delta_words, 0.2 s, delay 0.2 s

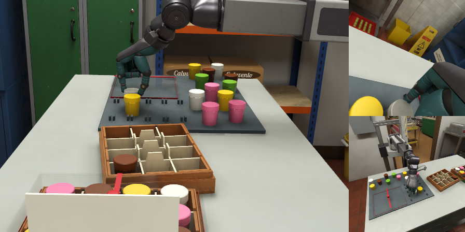R -99 299 1057, 0 100 0, -89 0 45, 15, tips 15 20 121, 15 69 123, 7 33 79, -8 29 71, -16 30 62. Base. Camera 1240, 1 33 94, 100 -3 0

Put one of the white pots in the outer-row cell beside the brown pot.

R left 1 up 9 tipaway 0 close 15t502520494i503478495m500499494r500498494l500501496
